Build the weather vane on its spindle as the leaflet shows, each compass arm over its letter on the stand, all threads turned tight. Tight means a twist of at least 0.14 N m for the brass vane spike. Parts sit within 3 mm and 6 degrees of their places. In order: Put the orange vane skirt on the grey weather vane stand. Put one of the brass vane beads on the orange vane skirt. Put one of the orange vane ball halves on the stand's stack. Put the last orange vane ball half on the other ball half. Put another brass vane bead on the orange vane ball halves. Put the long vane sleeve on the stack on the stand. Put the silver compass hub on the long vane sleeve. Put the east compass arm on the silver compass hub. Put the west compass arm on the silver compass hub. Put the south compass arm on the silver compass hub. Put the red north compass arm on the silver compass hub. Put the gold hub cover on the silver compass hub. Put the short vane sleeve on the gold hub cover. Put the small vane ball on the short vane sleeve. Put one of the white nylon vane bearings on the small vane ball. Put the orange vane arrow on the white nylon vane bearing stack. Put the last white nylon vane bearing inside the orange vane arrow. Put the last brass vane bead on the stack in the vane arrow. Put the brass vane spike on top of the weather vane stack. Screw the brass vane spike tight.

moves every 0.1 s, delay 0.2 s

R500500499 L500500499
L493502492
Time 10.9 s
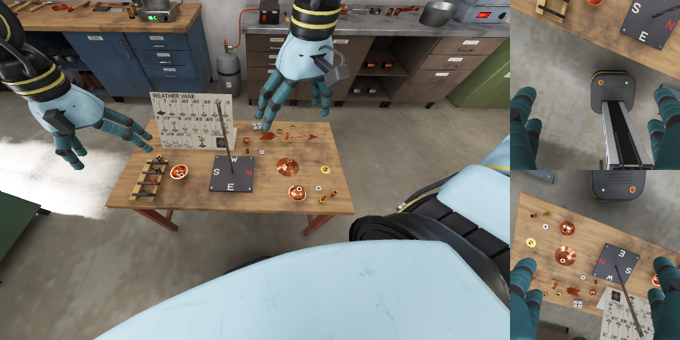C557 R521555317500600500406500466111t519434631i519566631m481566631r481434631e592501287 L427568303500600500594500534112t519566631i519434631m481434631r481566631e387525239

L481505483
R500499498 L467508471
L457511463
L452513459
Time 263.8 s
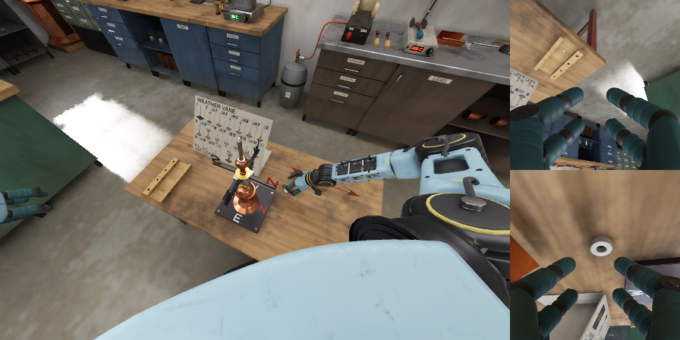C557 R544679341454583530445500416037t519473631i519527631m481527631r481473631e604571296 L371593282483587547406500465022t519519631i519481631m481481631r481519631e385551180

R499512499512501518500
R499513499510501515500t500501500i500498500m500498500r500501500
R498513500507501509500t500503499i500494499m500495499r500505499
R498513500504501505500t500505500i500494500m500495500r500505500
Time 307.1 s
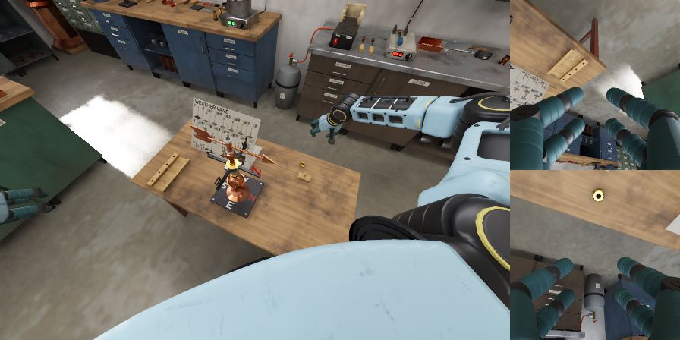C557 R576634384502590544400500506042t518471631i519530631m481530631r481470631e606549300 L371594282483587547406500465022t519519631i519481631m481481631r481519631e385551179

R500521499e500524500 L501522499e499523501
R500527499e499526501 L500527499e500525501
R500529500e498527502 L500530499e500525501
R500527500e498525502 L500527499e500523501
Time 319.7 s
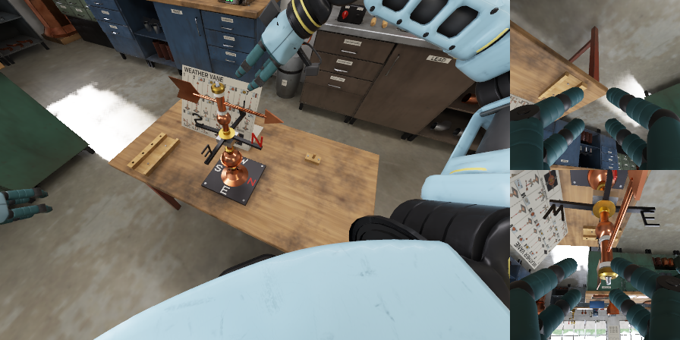C557 R502551345439576524464500407032t518475631i519524631m481523630r481477631e601530302 L371594282483587547406500465022t519519631i519481631m481481631r481519631e385551180

R561528508497523495500
R559530508497522495500
R558533507496522496500
R557535507496521496500
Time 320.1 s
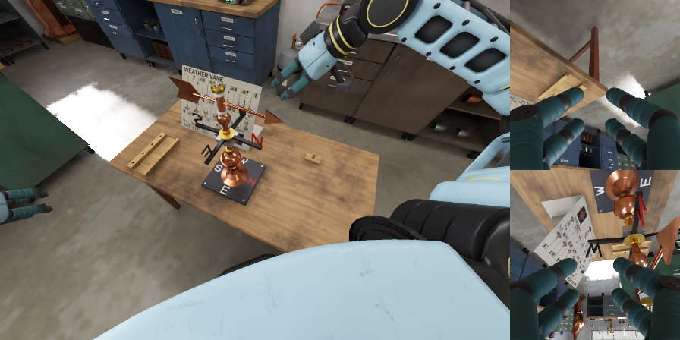C557 R524560348451579537440500420034t518475631i519526631m481526631r481475631e612538291 L371594282483587547406500465022t519519631i519481631m481481631r481519631e385551180

R556538507496521496500
R554540507496520496500
R553541506497520496500e510519473 Le501500500
R552542506497519497500
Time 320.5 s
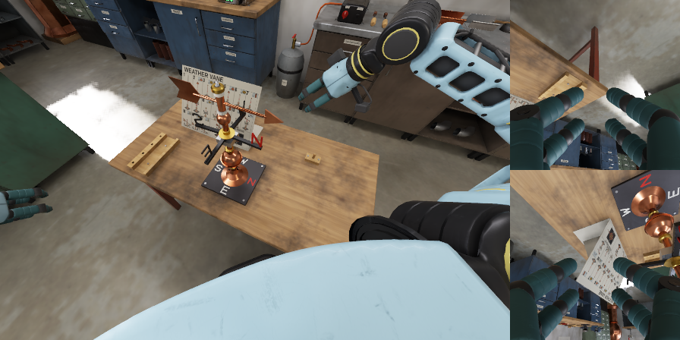C557 R544573351465583544421499438034t518475631i519526631m481526631r481475631e619546281 L371594282483587547406500465022t519519631i519481631m481481631r481519631e385551180

R549542506497518497500
R542537505497516498500
R533529504497513498500
R520518501
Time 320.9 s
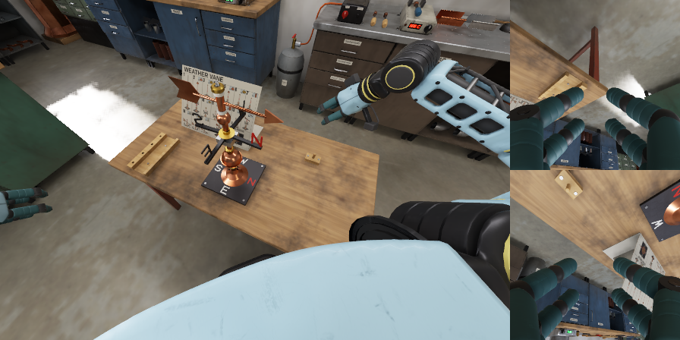C557 R562587354477585547410500457034t518475631i519526631m481526631r481475631e622552271 L371594282483587547406500465022t519519631i519481631m481481631r481519631e385551180

hold
hold
hold
hold
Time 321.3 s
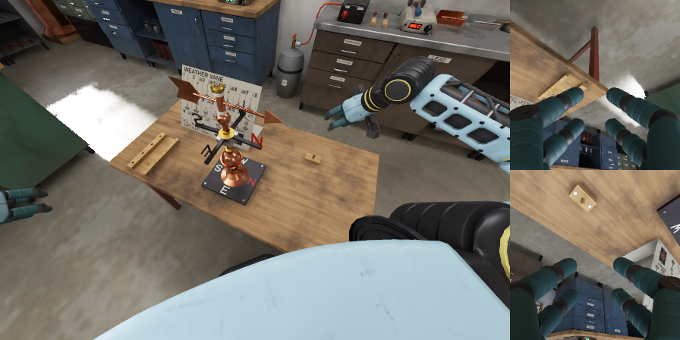C557 R569594355483587547406500465034t518475631i519526631m481526631r481475631e623553267 L371594282483587547406500465022t519519631i519481631m481481631r481519631e385551180

hold
hold
R500499499
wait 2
R500498499 L500498499
R500494499e500497500 L500494499e500493500
R500488499e500490500 L500487499e500486500
R500481499e500483500 L501481499e500480500
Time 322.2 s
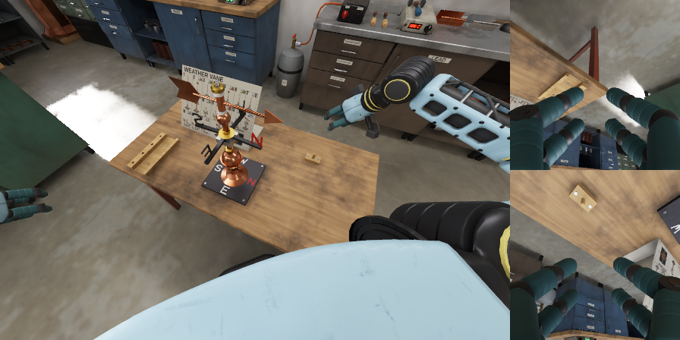C557 R569593355483587547406500465034t518475631i519526631m481526631r481475631e623553268 L371593282483587547406500465022t519519631i519481631m481481631r481519631e385551180

R501475499e500479500 L501474499e500478500
R501470499e500476501 L501471499e500477501
R501471499e500476501 L500472499e500476501
R500475499e500477500 L500476499e500477500
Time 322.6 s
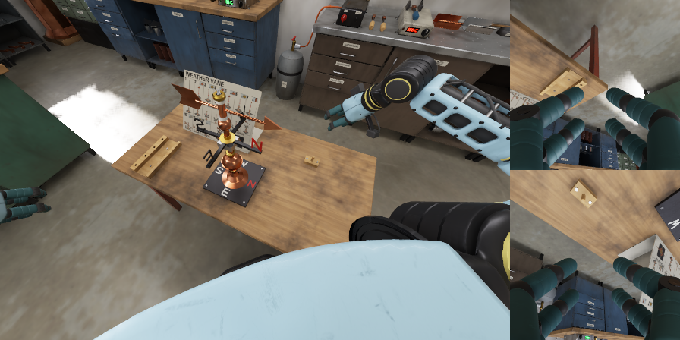C557 R569593355483587547406500465034t518475631i519526631m481526631r481475631e623555268 L371593282483587547406500465022t519519631i519481631m481481631r481519631e385552180

R500477499e500476500 L500476499e500476500
R500476499e500475500 L500475499e500475500
R500475499e500474500 L501475499e500475500
R500472499e500474500 L501473498e500474500
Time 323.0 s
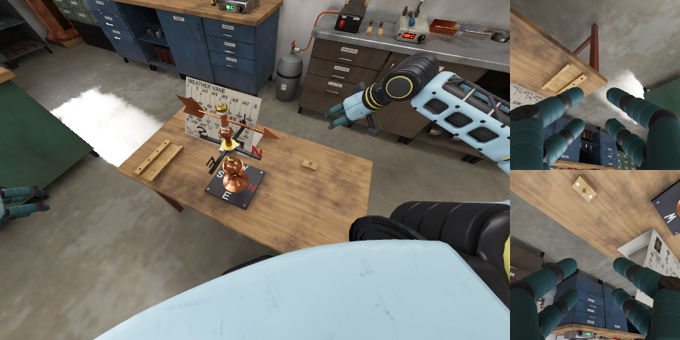C557 R569592355483587547406500465034t518475631i519526631m481526631r481475631e623555268 L371592282483587547406500465022t519519631i519481631m481481631r481519631e385552180

R501472499e500473500 L500473499e500473500
R501472499e500472500 L500471499e500472500
R501472499e500472500 L500472499e500472500
R500473499e500472500 L501472499e500472500
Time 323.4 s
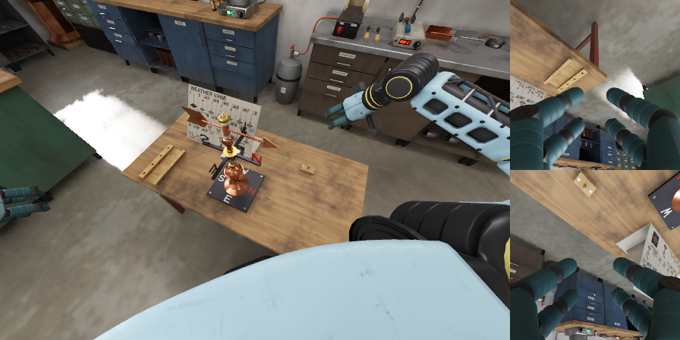C557 R569592355483587547406500465034t518475631i519526631m481526631r481475631e623555268 L371592282483587547406500465022t519519631i519481631m481481631r481519631e385552180

R500473498e500472500 L501473499e500472500
R500473498e500473500 L501473499e500473500
R500474498e500474500 L500474498e500474500
R501478499e500476499 L500478498e500476500
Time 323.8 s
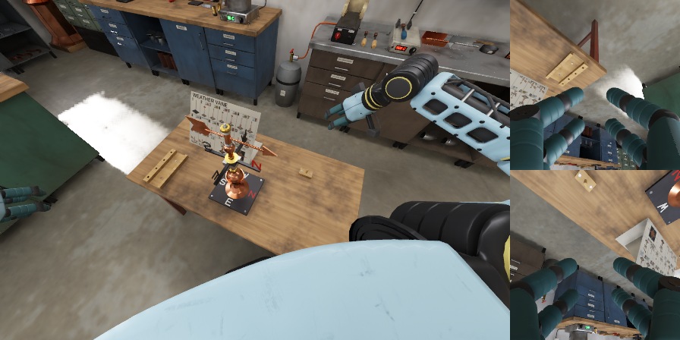C557 R568592355483587547406500465034t518475631i519526631m481526631r481475631e623554268 L371592282483587547406500465022t519519631i519481631m481481631r481519631e385551180

R501484499e500479499 L500484498e500478500
R501490499e500487499 L500491499
L501496499
hold
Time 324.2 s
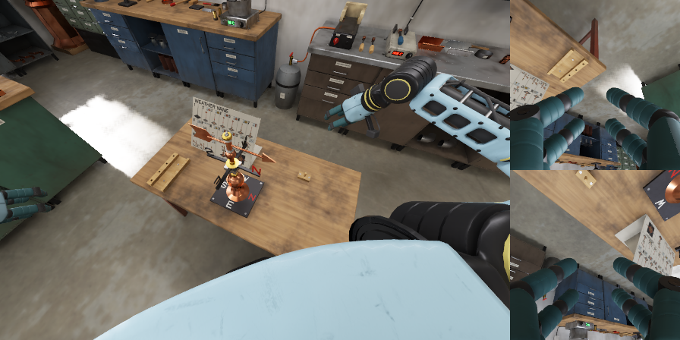C557 R569594355483587547406500465034t518475631i519526631m481526631r481475631e623554268 L371594282483587547406500465022t519519631i519481631m481481631r481519631e385551180

hold
R499510489499498500500
R498522478497494499500
R498534466495491498500
R497541460493489497500
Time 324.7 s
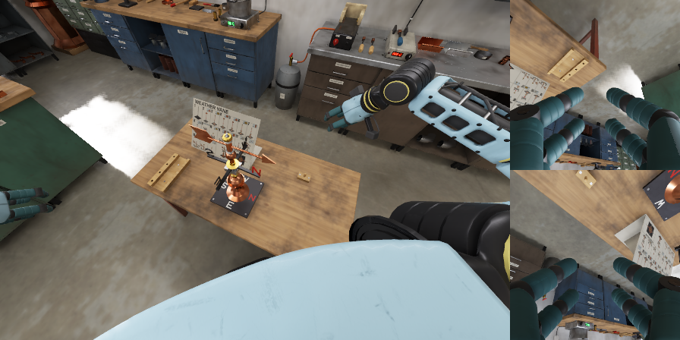C557 R568596353482587546407500464034t518475631i519526631m481526631r481475631e623555265 L371594282483587547406500465022t519519631i519481631m481481631r481519631e385551180

R497544458493489497500
R496545458493488497500e501504480
R496545458493488496500e501504482
R496544457493488496500
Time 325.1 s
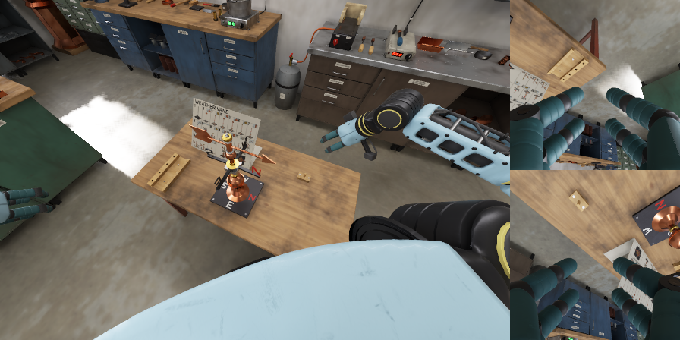C557 R567609341480590538411500454034t518475631i519526631m481526631r481475631e624556259 L371594282483587547406500465022t519519631i519481631m481481631r481519631e385551180

R497545456493489496500
R497544457494489496500e501487498
R497545457494489495500e502481508
R496545457494488495500e501478520
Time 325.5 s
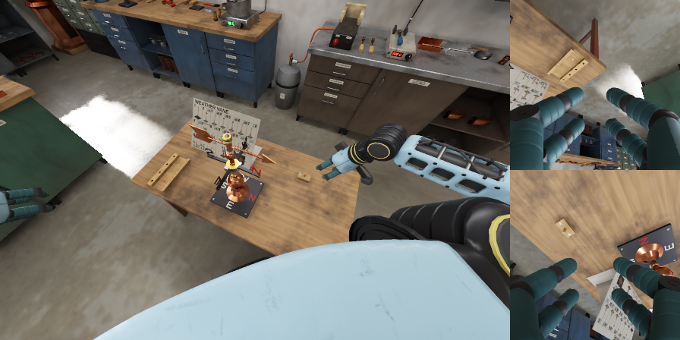C557 R566625326480594528419500441034t518475631i519526631m481526631r481475631e624556253 L371594282483587547406500465022t519519631i519481631m481481631r481519631e385551180

R496545457494488495500e499482528
R496544457494488495500e497488535
R496544457494489495500e494497539
R496544457494489494500e491507540
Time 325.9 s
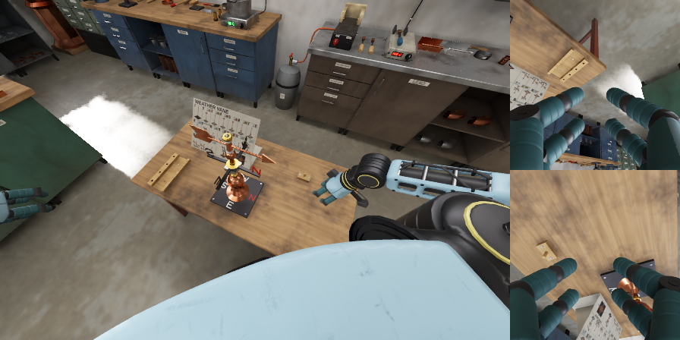C557 R565642311483597519428501430034t518475631i519526631m481526631r481475631e625549259 L371594282483587547406500465022t519519631i519481631m481481631r481519631e385551180

R496545457495489494500e488516540
R496545456495488494500
R496544456496488494500
R496544456496488494500e481535531
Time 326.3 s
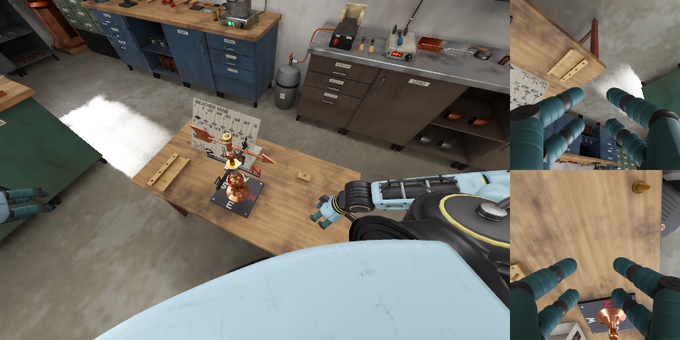C557 R563658295488599510439500421034t518475631i519526631m481526631r481475631e622551273 L371594282483587547406500465022t519519631i519481631m481481631r481519631e385551180

R496544457496489494500
R496542457496490494500
R496535464497491495500
R498527472498493496500
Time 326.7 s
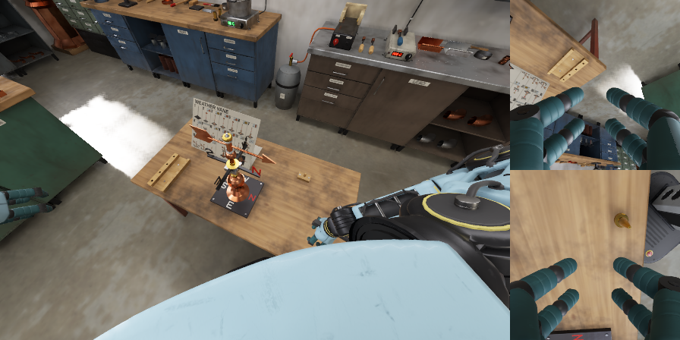C557 R562675280494600504451500413034t518475631i519526631m481526631r481475631e615562285 L371594282483587547406500465022t519519631i519481631m481481631r481519631e385551180

R499516483499496497500
R500507492499498499500
hold
hold
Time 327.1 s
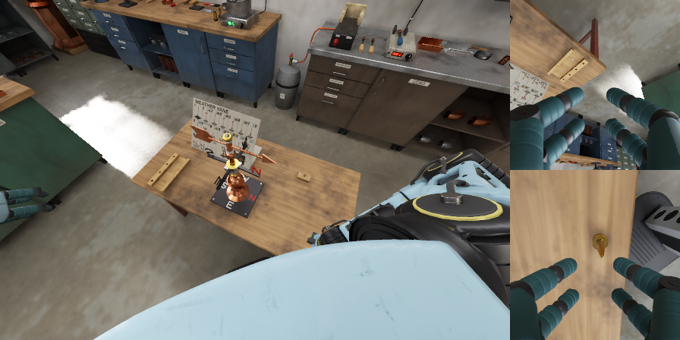C557 R561686269499600501459500409034t518475631i519526631m481526631r481475631e608574289 L371594282483587547406500465022t519519631i519481631m481481631r481519631e385551180

hold
hold
hold
R501500500
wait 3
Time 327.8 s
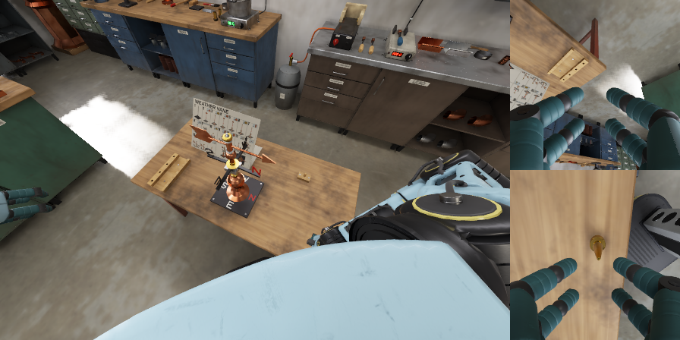C557 R561686269499600500460500408034t518475631i519526631m481526631r481475631e608574289 L371594282483587547406500465022t519519631i519481631m481481631r481519631e385551180

R500512499
R499525498
R498536498
R498540497
R499536498500500499500
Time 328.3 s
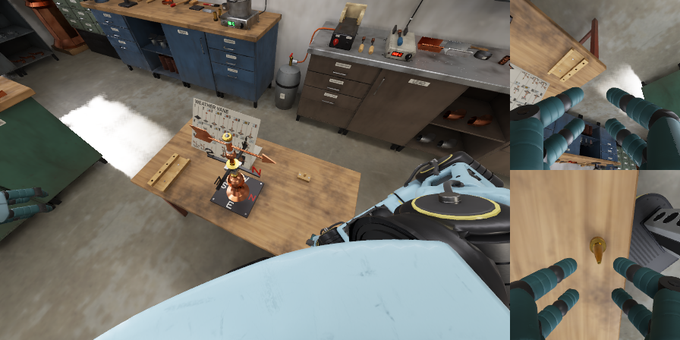C557 R561690269499600500460500408034t518475631i519526631m481526631r481475631e606577290 L371594282483587547406500465022t519519631i519481631m481481631r481519631e385551180

R499529498m500499499
R499521499t500503499i500494499m500493498r500505499
R498516499t500501501i500498501m500499500r500501501
R499509500t500504500i500493499m500493499r500507499
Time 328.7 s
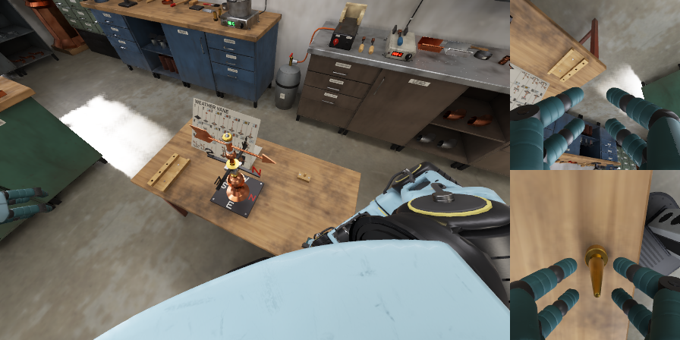C557 R560703268500600500460500408034t518475631i519526631m481525631r481475631e599586290 L371594282483587547406500465022t519519631i519481631m481481631r481519631e385551180

Rt500499501i500501501m500501501r500499501
Rm500502500
Rt500505501i500496501m500497501r500504501
Rt500511500
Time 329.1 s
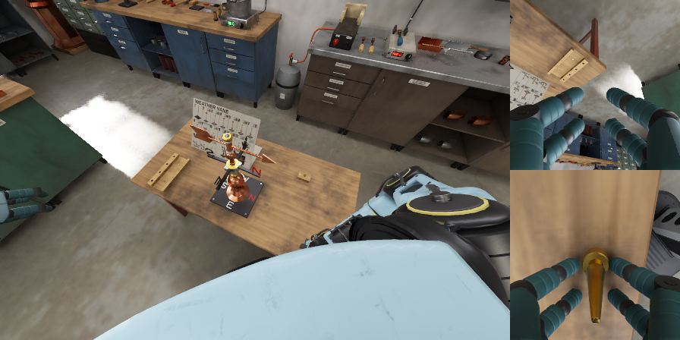C557 R560707268500600500460500408028t518477631i519522631m481521630r481478631e597589289 L371594282483587547406500465022t519519631i519481631m481481631r481519631e385551180

Rt500506500m500491501
Rt500504500i500499500m500495500r500506500
Rt500500499m500495500r500505500
Rt500508497i500490496m500494497r500508497
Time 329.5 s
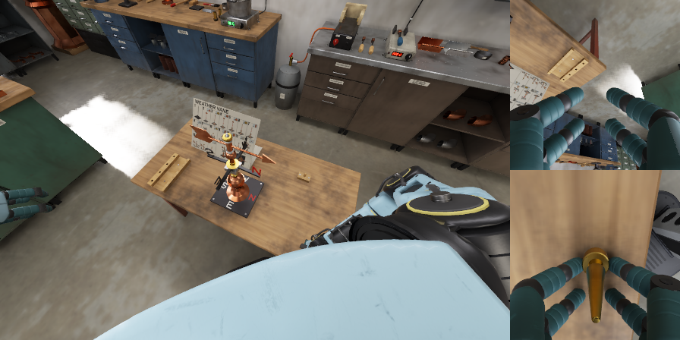C557 R560707268500600500460500408022t518482632i519520632m481517631r481482631e597589289 L371594282483587547406500465022t519519631i519481631m481481631r481519631e385551180

Rt500513495i500482493m500487494r500514494
Rt500517494i500476490m500482491r500518491
hold
Ri500476490m500490495
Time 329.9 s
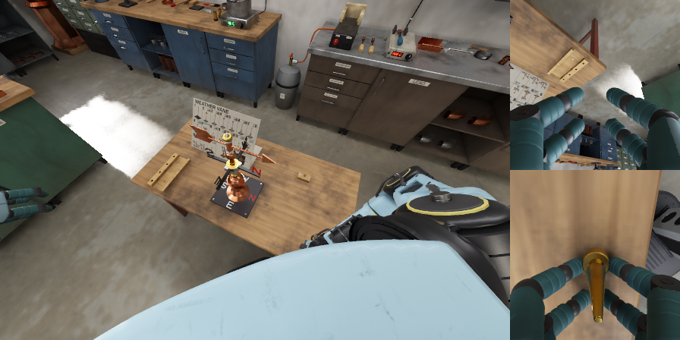C557 R560707268500600500460500408019t518484631i519519631m481508628r481492628e597589289 L371594282483587547406500465022t519519631i519481631m481481631r481519631e385551180

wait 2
R500487499
R500472500
R500458500
R499451501500499500500
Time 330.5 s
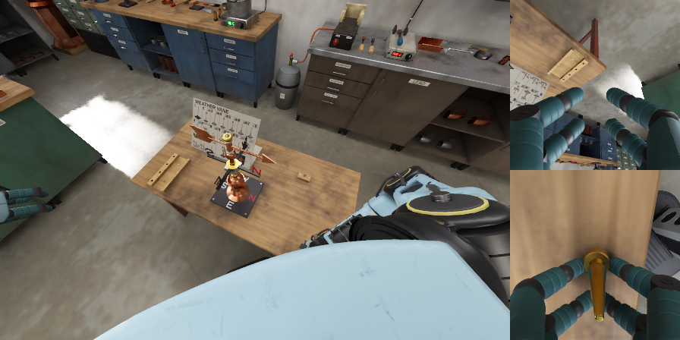C557 R560706268500600500460500408018t518485631i519519631m481506627r481494627e597588289 L371594282483587547406500465022t519519631i519481631m481481631r481519631e385551180

R493445506500496500500
R487443511500493501500e517466504
R479444517500489501500
R473447522500486500500
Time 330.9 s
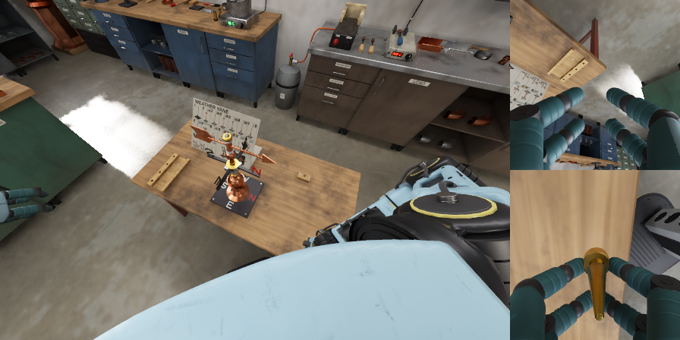C557 R559690269500600500461500408018t518485631i519519631m481506627r481494627e605578290 L371594282483587547406500465022t519519631i519481631m481481631r481519631e385551180

R469450525500483500500
R467451527500482500500
R466451527500482500500
R466451527500482500500
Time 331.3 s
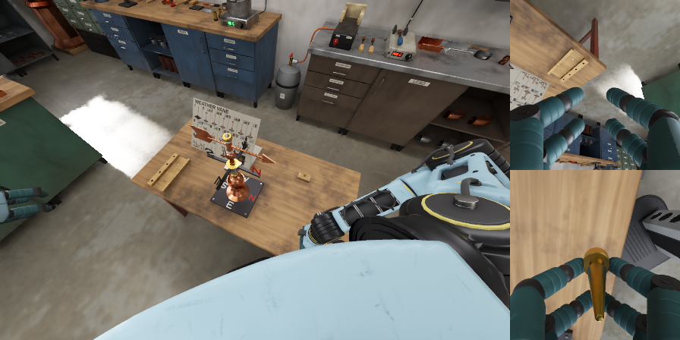C557 R550670276500600500476500403018t518485631i519519631m481506627r481494627e608568292 L371594282483587547406500465022t519519631i519481631m481481631r481519631e385551180

R466452527500481500500
R467452528500481500500
R467451528501482500500
R467450528501482500500
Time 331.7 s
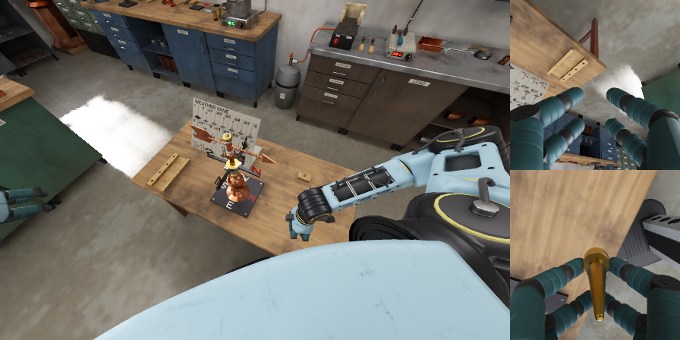C557 R538653286500600500498500400018t518485631i519519631m481506627r481494627e605564298 L371594282483587547406500465022t519519631i519481631m481481631r481519631e385551180

R467451528500482500500e476481524
R467451528500481500500
R467451528500481500500
R467451528500482500500
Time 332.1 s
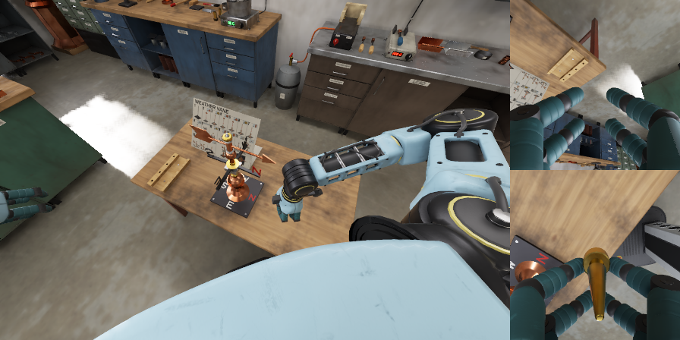C557 R526636296500600500520500402018t518485631i519519631m481506627r481494627e599559305 L371594282483587547406500465022t519519631i519481631m481481631r481519631e385551180

R468451527500482500500
R468450527500482500500
R468451528500482500500
R468452528500482501500
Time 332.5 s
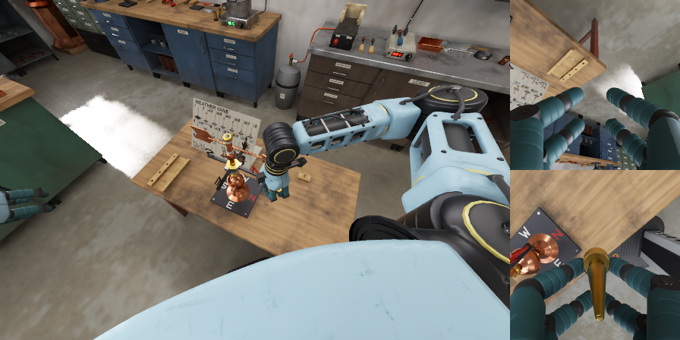C557 R514619306500600500542500409018t518485631i519519631m481506627r481494627e589552312 L371594282483587547406500465022t519519631i519481631m481481631r481519631e385551180

R466455530500482501500e469479511
R464460533501482501500 Le499500502
R461467536501483500500
R459475539501484500500
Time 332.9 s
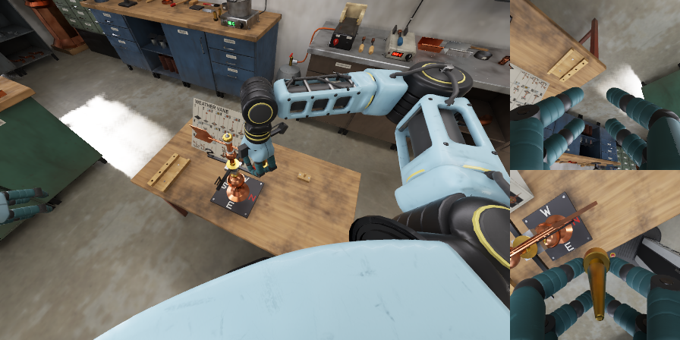C557 R502601317500600499561499421018t518485631i519519631m481506627r481494627e579545317 L371594282483587547406500465022t519519631i519481631m481481631r481519631e385551180

R457485541501485501500
R457493541501487501500
R465498534501490501500
R474501526501493501500
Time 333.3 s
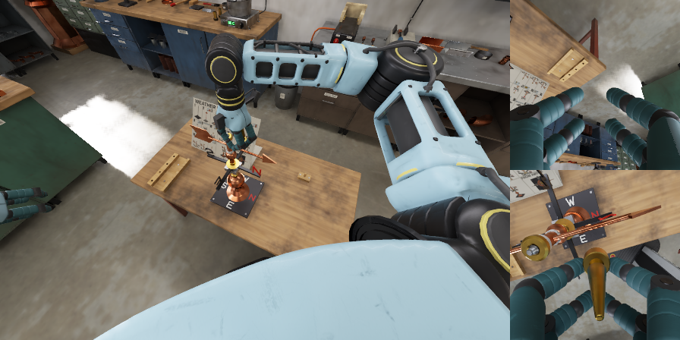C557 R487591330501600499576499436018t518485631i519519631m481506627r481494627e563540320 L371593282483587547406500465022t519519631i519481631m481481631r481519631e385550180

R486501515
hold
hold
hold
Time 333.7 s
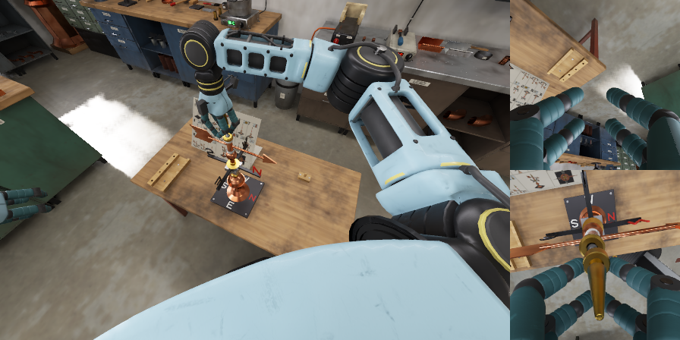C557 R476591341501600498583499444018t518485631i519519631m481506627r481494627e550540320 L371594282483587547406500465022t519519631i519481631m481481631r481519631e386550179

hold
R501501499501500500500
R501502499
R501504499
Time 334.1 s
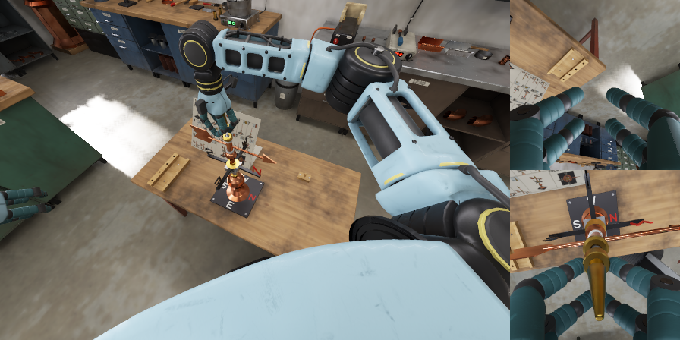C557 R476591341500600499583500444018t518485631i519519631m481506627r481494627e549541320 L371593282483587547406500465022t519519631i519481631m481481631r481519631e385550179

R502505500
R502506500
R502505500
R502505499
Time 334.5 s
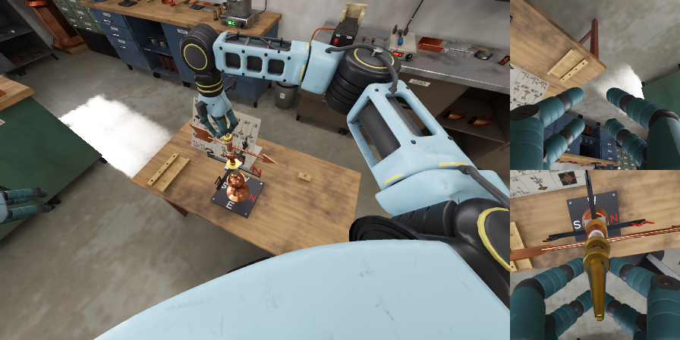C557 R476592341500600500583500444018t518485631i519519631m481506627r481494627e550541320 L371593282483587547406500465022t519519631i519481631m481481631r481519631e386550179

R502505499
R502505499
R501505499
R501504499
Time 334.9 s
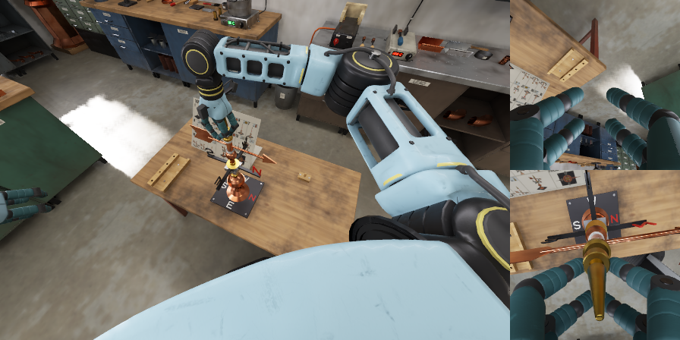C557 R476594341500600500583500444018t518485631i519519631m481506627r481494627e550542320 L371593282483587547406500465022t519519631i519481631m481481631r481519631e385550179

R501503499
hold
hold
R500501501500506500500
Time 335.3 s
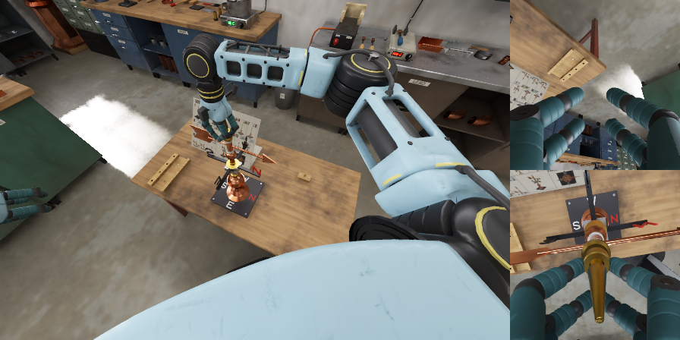C557 R476596342500600500583500444018t518485631i519520631m481506627r481494627e549543321 L371593282483587547406500465022t519519631i519481631m481481631r481519631e385550180

R499501502500513500500i500474489m500489495r500511495
R498501503500521500500e496497499
R497501504500530501500
R496501507500544501500
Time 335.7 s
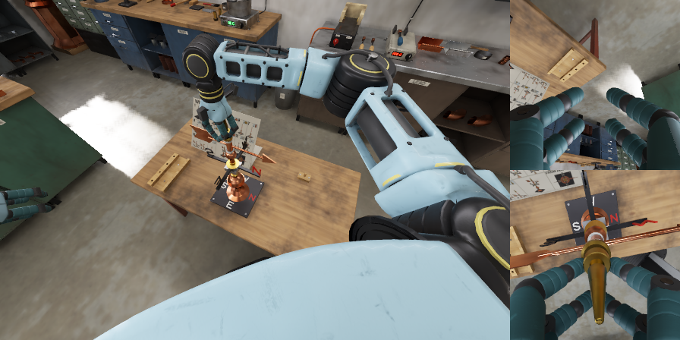C557 R475596342500600500579500438018t518485631i519520631m481506627r481494627e549543321 L371593282483587547406500465022t519519631i519481631m481481631r481519631e385550180

R496500510500558501500
R498501513500566500500e491500499
R501501514501570500500e494498499 Le500501501
R503501513501570500500e497497499
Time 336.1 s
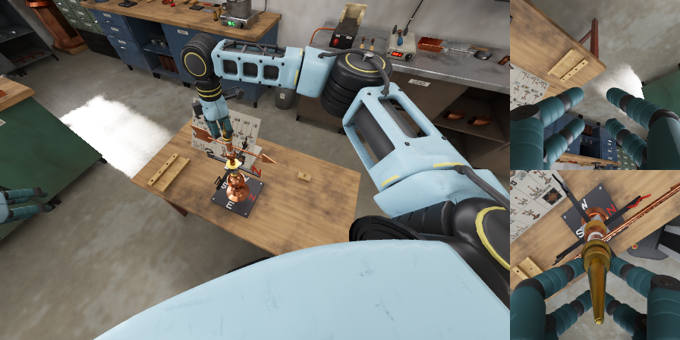C557 R474596344500600500540500408018t518485631i519520631m481506628r481495628e547543320 L371594282483587547406500465022t519519631i519481631m481481631r481519631e385550180

R506500513501570501500e501499500
R509501512500570501500e504498500
R512500509500571500500
R514500506500570500500
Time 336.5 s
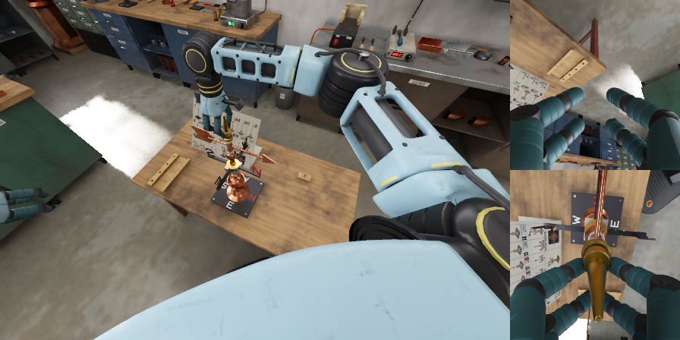C557 R474597349500600500457500410016t518486631i519518631m481506628r481495628e546542320 L371594282483587547406500465022t519519631i519481631m481481631r481519631e385551180

R515500503500570500500
R515500500501570500500e513499501
R515500497501570500500e514498501
R514500494500570500500e515496500
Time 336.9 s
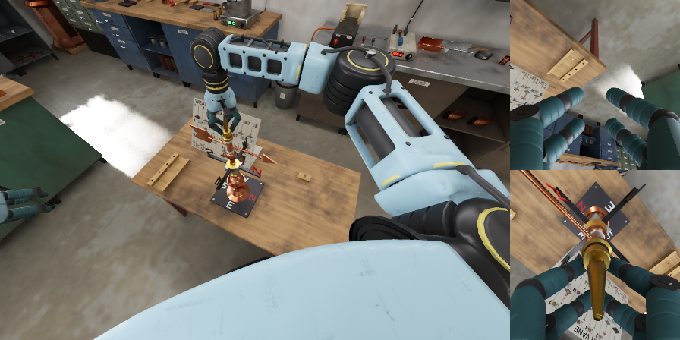C557 R478596351500600500403500475016t518486631i519518631m481506628r481495628e549542320 L371594282483587547406500465022t519519631i519481631m481481631r481519631e385551179

R512500491500570501500e512497501
R510500489500570501500e513496500
R507500488500570500500
R505500487500570500500
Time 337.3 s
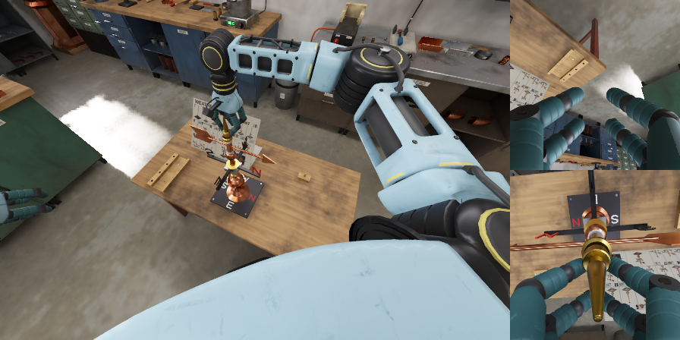C557 R483597350500600500418500558016t518486631i519518631m481506628r481495628e554541320 L371594282483587547406500465022t519519631i519481631m481481631r481519631e385551179

R501500486500570500500
R498500487500570500500e503497499
R496500488500569501500e497495500
R493500489500570501500e494495500
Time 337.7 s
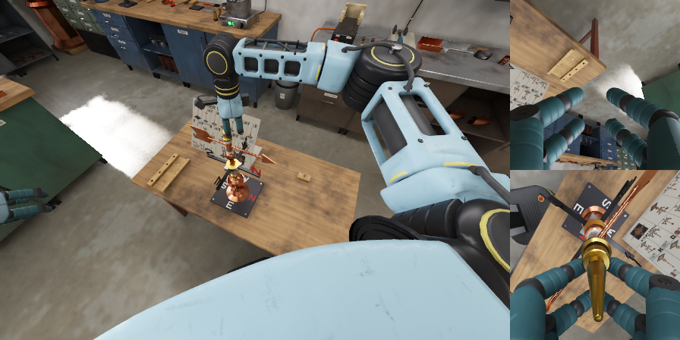C557 R485597346500600501491499600016t518486631i519518631m481506628r481495628e557540321 L371594282483587547406500465022t519519631i519481631m481481631r481519631e385551180

R490500491500570500500e493496499
R488500493500570500500e490495499
R488501496500567500500t501511496i499482493m500492496r500508496
R490500499500550500500t500504499i500494498m500497499r500503499
